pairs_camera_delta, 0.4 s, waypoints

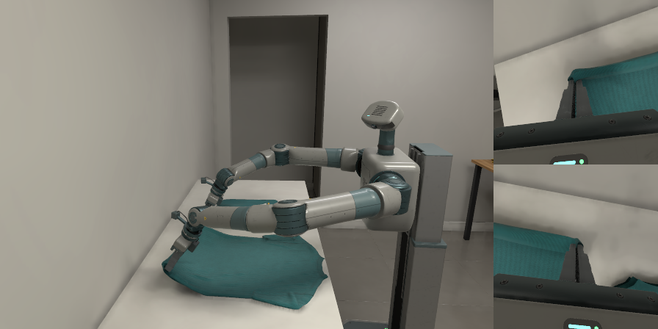R -233 272 1739, -52 82 26, 5 -27 96, 3. L -289 384 1335, -50 78 37, 28 -26 92, 4. Base. Camera 819, -1 -96 -27

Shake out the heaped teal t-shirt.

R: position x=-1 y=+1 z=+1 grip=-3 | L: position x=-1 y=+1 z=+0 rotation rx=+0.0 ry=-0.1 rz=+0.1 grip=-4 | base forward=-1 left=+0 turn_left=+0.0
